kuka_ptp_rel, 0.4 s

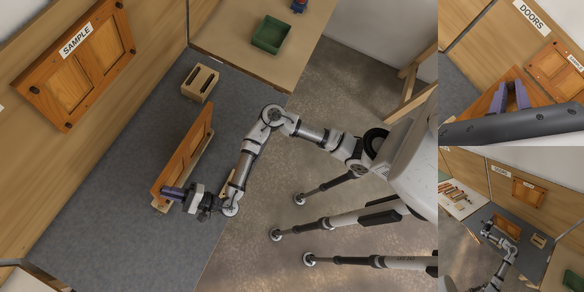R joints -10 92 -101 97 -11 -82 42, 712 546 254, 88 45 17, 9 -50 86, 17. Torso joints 651. Base. Camera 518 635 1143, 16 -35 -92, -78 -62 9

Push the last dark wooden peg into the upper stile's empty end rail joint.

PTP_REL {A1 -0.08, A2 -0.15, A3 -0.21, A4 0.73, A5 -0.16, A6 -0.85, A7 0.03}
GRIP(29.5)
SET_torso({t1 2.0})
